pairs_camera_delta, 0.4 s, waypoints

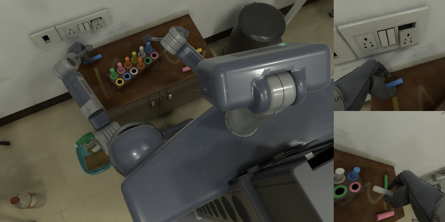R 33 -278 1121, 5 32 95, 13 -94 31, 5, tips 15 33 124, 15 61 125, 7 45 63, -10 43 57, -22 41 52. L -335 -242 1147, 34 6 94, 50 84 -23, 17, tips 15 -24 124, 15 -69 126, 7 -43 74, -10 -40 66, -21 -39 59. Base. Camera 1479, 4 -32 -95

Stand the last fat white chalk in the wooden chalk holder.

R: position x=-51 y=+32 z=-29 rotation rx=+2.4 ry=+7.8 rz=-31.1 grip=-5 thumb thumb_x=+1 thumb_y=+8 thumb_z=-2 index index_x=+0 index_y=-7 index_z=-2 middle middle_x=+0 middle_y=+0 middle_z=+0 ring ring_x=+0 ring_y=-1 ring_z=+1 little little_x=+1 little_y=-1 little_z=+1 | L: position x=-12 y=+4 z=+17 rotation rx=+0.5 ry=+2.9 rz=-2.9 thumb thumb_x=+0 thumb_y=+0 thumb_z=+0 index index_x=+0 index_y=+0 index_z=+0 middle middle_x=+0 middle_y=+0 middle_z=+0 ring ring_x=+0 ring_y=+0 ring_z=+0 little little_x=+0 little_y=+0 little_z=+0
